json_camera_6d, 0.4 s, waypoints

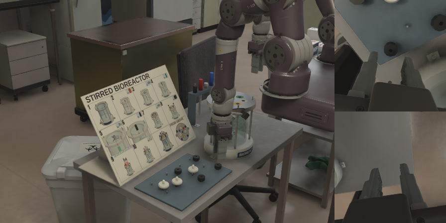R 382 -180 1795, -1 92 40, 65 -30 70, 30. L 179 142 1454, -1 91 40, -17 -40 90, 38. Base. Camera 782, 0 -92 -40
{"right": {"position": [0.382, -0.180, 1.795], "rotation": [-0.758, -0.264, 0.596, 0.652, -0.298, 0.698], "gripper": 0.030}, "left": {"position": [0.179, 0.142, 1.454], "rotation": [-0.985, 0.065, -0.161, -0.174, -0.399, 0.900], "gripper": 0.038}, "base": [0.000, 0.000, 0.000]}

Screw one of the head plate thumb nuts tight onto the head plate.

{"right": {"position": [0.381, -0.180, 1.795], "rotation": [-0.758, -0.264, 0.596, 0.652, -0.298, 0.697], "gripper": 0.030}, "left": {"position": [0.177, 0.181, 1.472], "rotation": [-0.985, 0.065, -0.161, -0.174, -0.399, 0.900], "gripper": 0.038}, "base": [0.000, 0.000, 0.000]}
